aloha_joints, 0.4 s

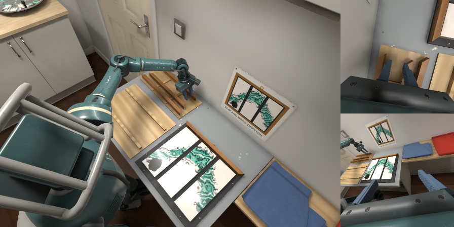R joints -25 53 64 126 -63 84 -25, 323 -359 306, 57 67 -48, 71 -69 -12, 110. L joints 79 74 -88 76 -80 68 -61, 490 496 91, 21 -18 -96, -86 -50 -9, 30. Torso joints 366. Base. Camera 284 -185 958, 8 55 -83, 99 -15 -1
[1.371, 1.300, -1.539, 1.333, -1.402, 1.188, -1.069, 0.28, -0.439, 0.921, 1.115, 2.196, -1.106, 1.475, -0.431, 1.00, 0.366, 0.000, 0.000, 0.000]

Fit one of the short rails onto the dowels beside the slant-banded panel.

[1.378, 1.301, -1.546, 1.073, -1.494, 1.257, -1.294, 0.28, -0.439, 0.920, 1.115, 2.196, -1.106, 1.475, -0.432, 1.00, 0.367, 0.000, 0.000, 0.000]
